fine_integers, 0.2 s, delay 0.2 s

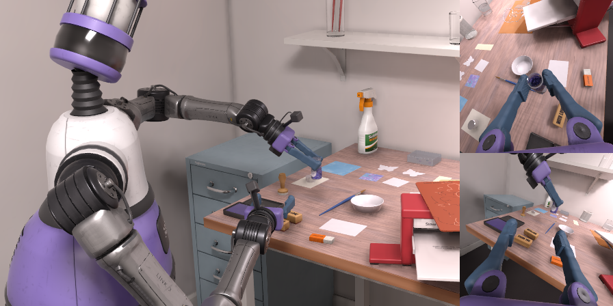R 432 186 123, 35 94 -1, 94 -35 0, 68. L 567 351 160, 76 -24 -60, -30 -95 0, 22. Camera 249 -1397 769, 5 95 -31, 100 -7 -6
43213,18559,12271,-14722,-10211,-14574,6781,56704,35101,16000,26641,-4107,13224,2220

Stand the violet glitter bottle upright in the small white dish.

42041,15421,12253,-14662,-10235,-14616,6781,66142,36653,13126,27625,-1666,13812,0
